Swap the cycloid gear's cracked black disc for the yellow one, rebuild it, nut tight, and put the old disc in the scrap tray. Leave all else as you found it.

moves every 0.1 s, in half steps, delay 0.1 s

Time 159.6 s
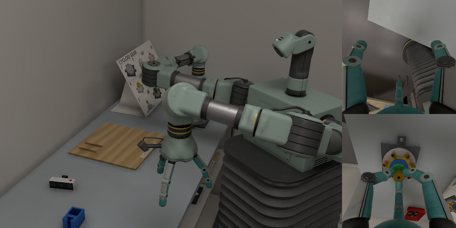C525 R538688684500600500427500569021t500481646i515509646m484509646e491635635 L511653471500600500445500583142t500582647i571459647m429459647e578603450

R504496500502660501500
R504496500499652502500
R504496500499636502500
R504498500499596502500
R504498500500556500500
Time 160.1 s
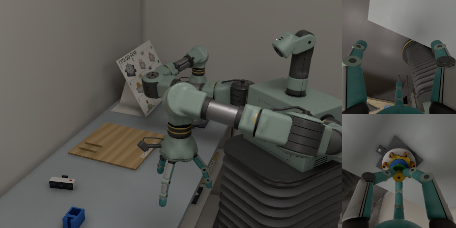C525 R538688684500600500529500596021t500481646i515509646m484509646e492647637 L511653471500600500445500583142t500582647i571459647m429459647e578603450

hold
hold
hold
Rt500508496i489496495
Rt500506497i491497496m507494496
Rt500502499i497499499m502498499
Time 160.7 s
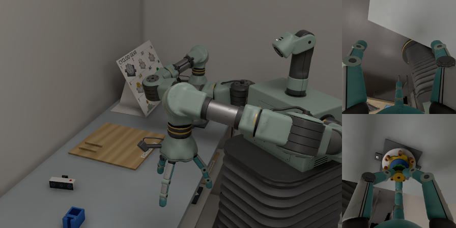C525 R538688684500600500552500586021t500481646i515509646m484509646e492650638 L511653471500600500445500583142t500582647i571459647m429459647e578603450

R503496497500496500500t500499500i501500500m499500500
R503496497500488500500t500498500i502501500m498501500
R503498499500474500500t500497500i502502500m497502500
R503498499500440500500t500497500i502502500m497502500
R503498499500404500500
R503496499499374502500i502502500
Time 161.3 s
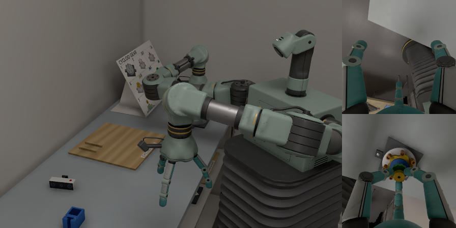C525 R539688684500600500536500593029t500477646i519510647m480511646e492649638 L511653471500600500445500583142t500582647i571459647m429459647e578603450

R503496499499358502500m499501500
R502496501499352502500
R502498501502350501500
R502498501502350501500i501500500
R503498499502352501500e497434481
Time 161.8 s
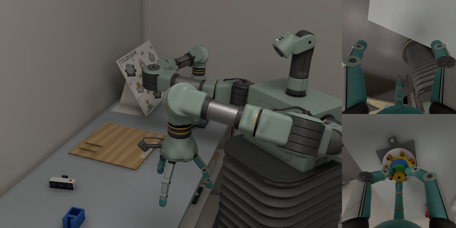C525 R538688684500600500448500585032t500476646i521512647m479512646e491638636 L511653471500600500445500583142t500582647i571459647m429459647e578603450

R503496499500352500500
R503496499500350500500
R502496501500350500500
R502496501502350501500
R502498501500350500500
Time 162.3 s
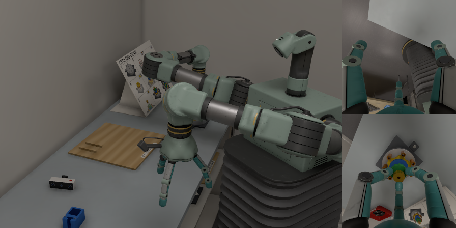C525 R538688684500600500400500505032t500476646i521512647m479512646e492625634 L511653471500600500445500583142t500582647i571459647m429459647e578603450

R503498499500350500500
R504496500500350500500
R504496500502350501500
R504496500502350501500
R503498499502352501500
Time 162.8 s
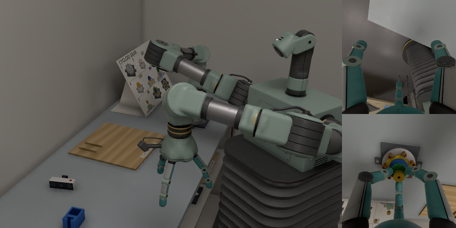C525 R538688684500600499440499420032t500476646i521512647m479512646e495613634 L511653471500600500445500583142t500582647i571459647m429459647e578603450

R503498499500352500500
R502496501500352500500
R502496501500358500500
R502496501502374501500
R503498499502410501500
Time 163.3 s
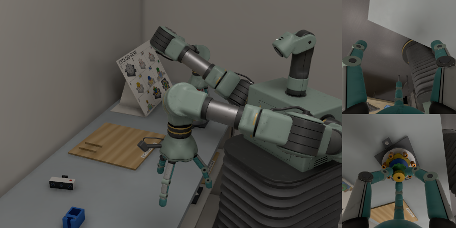C525 R538688684500600499530500405032t500476646i521512647m479512646e501600634 L511653471500600500445500583142t500582647i571459647m429459647e578603450

hold
hold
R503496499500492500500
hold
hold
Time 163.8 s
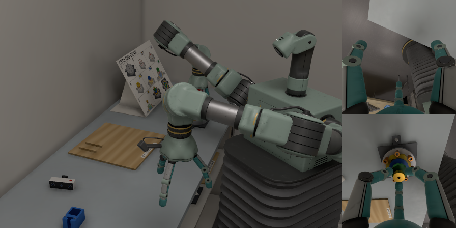C525 R538688684500600500558500418032t500476646i521512647m479512646e504595635 L511653471500600500445500583142t500582647i571459647m429459647e578603450

Rt500504500i496498500m503498500
R502498501500502500500m504498500
R502498501500504500500t500504500i495498500m504498500
R503498499500508500500t500504500i495498500m504498500
R503498499500520500500t500504500i495497500m500499500
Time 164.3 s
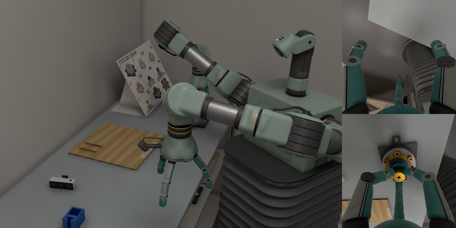C525 R538688684500600500557500418024t500480646i517510647m482511647e504595635 L511653471500600500445500583142t500582647i571459647m429459647e578603450

R503498499500538500500t500501500i497498499m502498499
R503498499500576500500t500505498i493496496m507495497
R503498499500610500500t500508496i488494493m512493494
R503498499500638500500t500507497i490496495m509494496
R504498500500650500500t500507497
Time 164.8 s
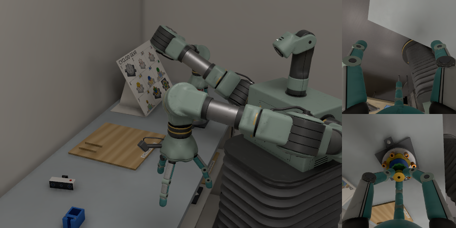C525 R538688684500600500521500402021t500481647i516509647m484510646e501599634 L511653471500600500445500583142t500582647i571459647m429459647e578603450

R504498500500656500500
R504498500500658500500t500507496i490495495m509494495
R504498500500658500500t500508496i488495494m510493494e473568497
R503498499500658500500t500509496i487494494m512492494
R503496499500658500500m512492494
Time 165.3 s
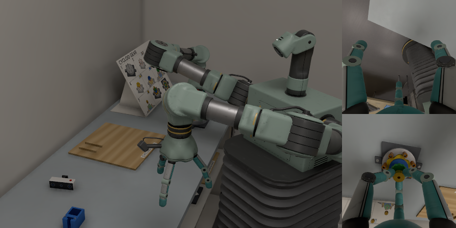C525 R538688684500600500428500430021t500482646i516509646m484510646e495613633 L511653471500600500445500583142t500582647i571459647m429459647e578603450

R504496500500658500500
R504496500502658501500t500510496
R504498500502658501500
R503498499502658501500
R503496499499656502500
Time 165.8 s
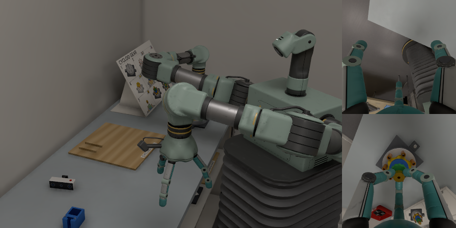C525 R538688684500600500401500515021t500482646i515509646m484510646e491626634 L511653471500600500445500583142t500582647i571459647m429459647e578603450

R503496499499648502500
R503496499499636502500
R503496499500608500500
R503496499500580500500
R504498500500558500500
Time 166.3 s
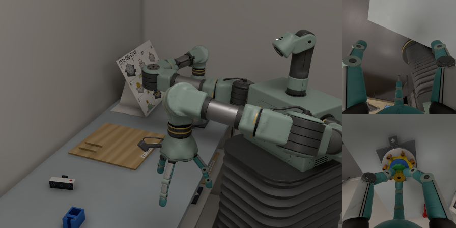C525 R538688684500600500454500589021t500482646i515509646m484510646e491638635 L511653471500600500445500583142t500582647i571459647m429459647e578603450

R504498500500548500500
R504496500500544500500
R503496499500542500500t500509496i488492493
R503496499500542500500
R503496499500542500500
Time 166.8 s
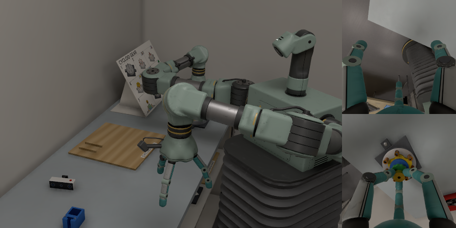C525 R538689684500600500487500599021t500482646i516509647m484510646e491642636 L511653471500600500445500583142t500582647i571459647m429459647e578603450

R503496499499542502500
R503496499500542500500i486494493m511491494
R502496501500542500500
R502496501500542500500
R503498499500498500500i485496493m509490494
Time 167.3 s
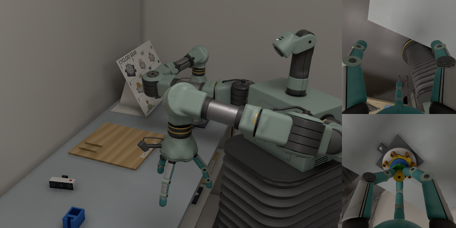C525 R539688684500600500517500599021t500482646i517507646m485510646e491645637 L511653471500600500445500583142t500582647i571459647m429459647e578603450

hold
hold
hold
hold
R503496499500502500500
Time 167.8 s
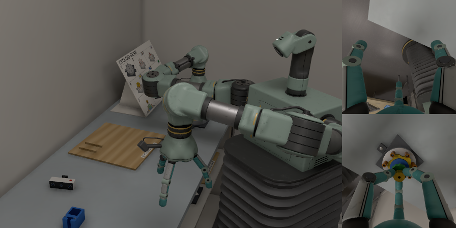C525 R539689684500600500513500599020t500482646i517508646m484509646e491645637 L511653471500600500445500583142t500582647i571459647m429459647e578603450

R500496500500508500500t500514492i478492488m516489490
R500496500500518500500t500518490i474490484m521487486
R500496500500528500500t500518490
R502496501500536500500m521486486
R502496501502540501500
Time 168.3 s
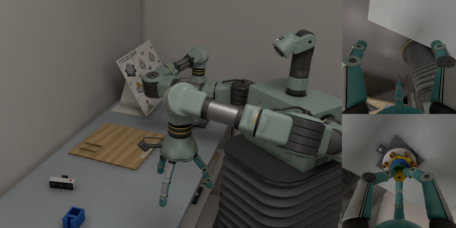C525 R539689684501600500521500598019t500483645i516508646m485509646e491646637 L511653471500600500445500583142t500582647i571459647m429459647e578603450

R502496501502540501500
R502496501502536501500
R502496501499528502500
R502496501499520502500
R501496503499514502500i472492484m518484487
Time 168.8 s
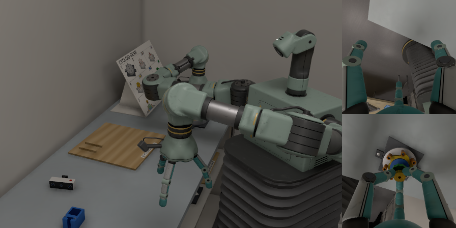C525 R539689684500600500542500591019t500483645i518507646m486510645e492649637 L511653471500600500445500583142t500582647i571459647m429459647e578603450

R501496503500512500500
R501496503500510500500
R501496503500510500500i471494484m518482487
R501496503502510501500
R502496501502510501500
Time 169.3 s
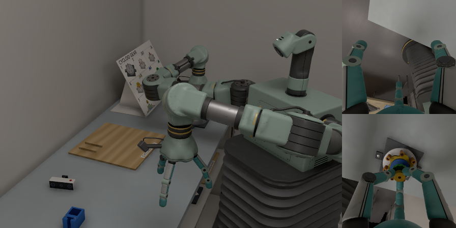C525 R538689684500600499548501588019t500483646i517507646m486511646e492650638 L511653471500600500445500583142t500582647i571459647m429459647e578603450

R502496501502510501500
R502496501500510500500
R504496502500510500500i472495484m518480485
R504496500500510500500
R504496500500512500500t501518491i472497485
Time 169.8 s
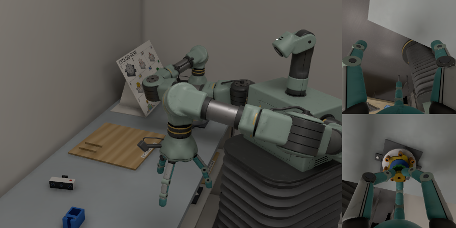C525 R538689684500600500553500585019t500483645i516506646m485511646e492650638 L511653471500600500445500583142t500582647i571459647m429459647e578603450

R504496500500516500500
R504496500500520500500
R504496500500522500500t501517491i472498485m519479485
R504496500500520500500
R505496498500516500500t501517491i472499485m518478485
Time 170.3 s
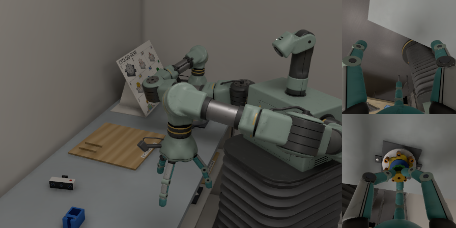C525 R538689684500600500561500579019t500483645i515506646m485511646e492651638 L511653471500600500445500583142t500582647i571459647m429459647e578603450

R505496498500514500500
Rt501517491i471500485m518477485
R505496498500510500500
R505496498500510500500
R505496498500510500500t501517491i471501485m517476485
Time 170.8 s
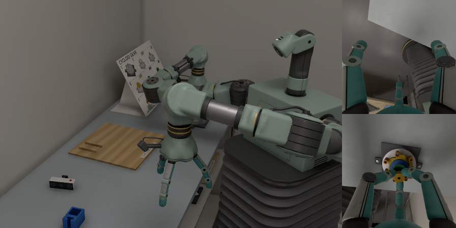C525 R538689684501600500566500575019t500483645i515506646m485511646e492652638 L511653471500600500445500583142t500582647i571459647m429459647e578603450

R505496498499510502500
R505496498499510502500
R505496498500510500500t501517491i471502485m517475484
R505496498500510500500
R505496498500510500500
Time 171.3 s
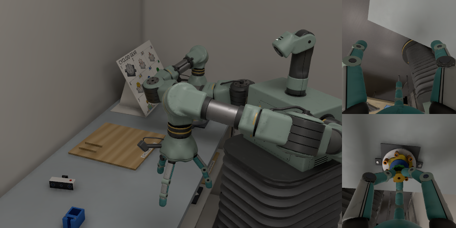C525 R538689684500600499570500572019t500483645i515506646m484511646e493652638 L511653471500600500445500583142t500582647i571459647m429459647e578603450

R505496498500514500500
R505496498500520500500
R505496498500524500500
R505496498500524500500e498502495
R503496499500498500500e498502495
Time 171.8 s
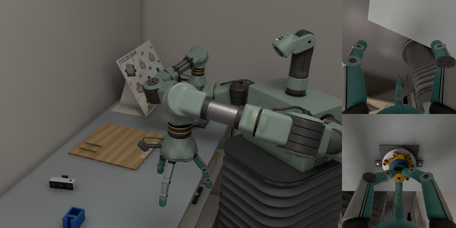C525 R538689684500600500576500566019t500484645i515507646m483509646e493654638 L511653471500600500445500583142t500582647i571459647m429459647e578603450

hold
hold
hold
hold
Rt501512494i478497489m518485489
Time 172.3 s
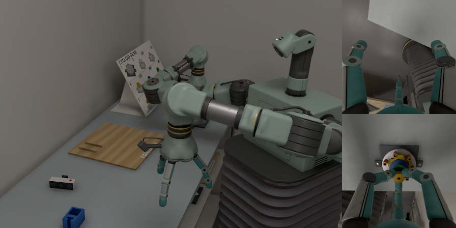C525 R538689685500600500574500567019t500484645i514507645m482509646e493653638 L511653471500600500445500583142t500582647i571459647m429459647e578603450

Rt500504498i493500497m506493497
Rt500499500i501500500m499500500
Rt500498500i501502500m498500500
Rt500497500i502503500m497501500
Rt500496500i502503500m496501500
Rt500494501i506505500m495503500
Rt500494501m497502500
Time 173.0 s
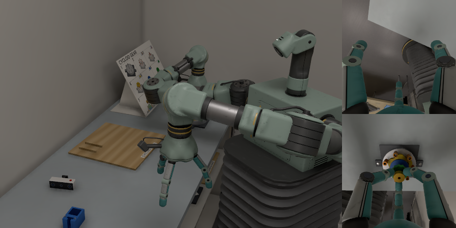C525 R538688684501600500575500566027t500480646i518509646m480511647e493653638 L511653471500600500445500583142t500582647i571459647m429459647e578603450

hold
hold
Rt500499500
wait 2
R503484499t500491500i507505501m493505500
R503468499t500489500i509506501m490506500
R503440497i508505500m492505500
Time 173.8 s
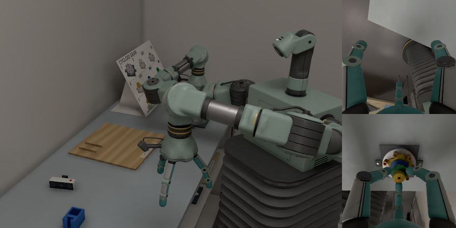C525 R538688684501600500575500566041t500471647i525514646m475514647e493653638 L511653471500600500445500583142t500582647i571459647m429459647e578603450

R499416493
R491400476e485406474 Le497500503
R477394457t500499500e479402449
R462406431e470412415
R451420411e469432395
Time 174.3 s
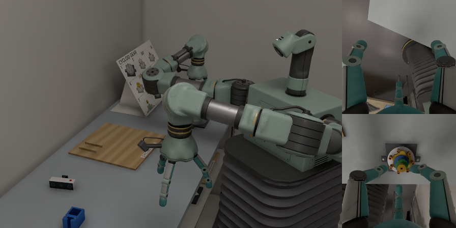C525 R536674682500600500575500566059t500462647i532519646m468519647e491640636 L511653471500600500445500583142t500582647i571459647m429459647e578603450

R445436400
R445444400
R451454411499500502500
R459462423
R470472443
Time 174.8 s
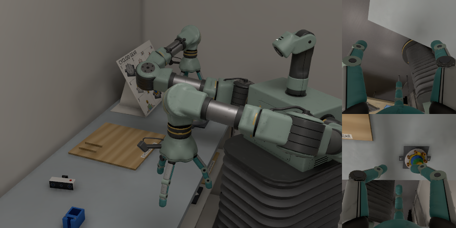C525 R527663666501600500575500566059t500462647i533519646m467519647e486630616 L511653471500600500445500583142t500582647i571459647m429459647e578603450

R479478458
R489486476
R495492487
hold
hold
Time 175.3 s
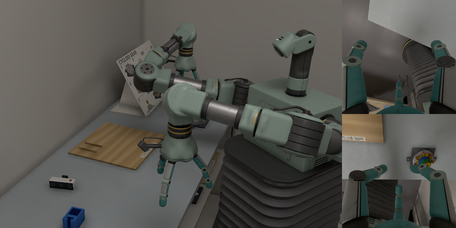C525 R522658657500600500575500566059t500462647i533519646m467519647e485627606 L511653471500600500445500583142t500582647i571459647m429459647e578602450

hold
hold
hold
hold
hold
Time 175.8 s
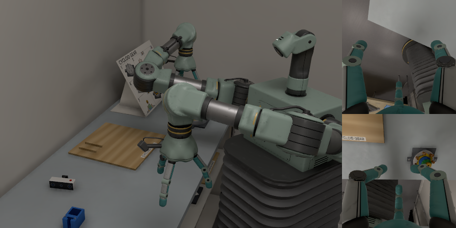C525 R521658657500600500575500566059t500462647i533519646m467519647e485627606 L511653471500600500445500583142t500582647i571459647m429459647e578602450

hold
hold
hold
hold
hold
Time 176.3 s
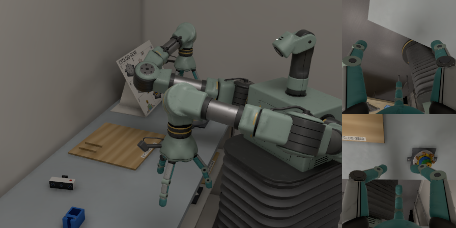C525 R521658656500600500575500566059t500462647i533519646m467519647e485627606 L511653471500600500445500583142t500582647i571459647m429459647e578602450

done
